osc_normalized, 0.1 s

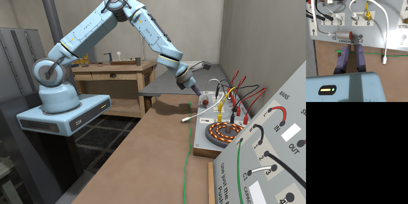R 673 139 104, 54 30 -79, 27 -95 -18, 21. Base. Camera 693 -494 304, -31 88 -35, 95 31 -7

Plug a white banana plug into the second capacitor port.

[-0.021, -0.052, -0.024, -0.022, 0.111, 0.009, 0.42, 0.000, 0.000, 0.000]
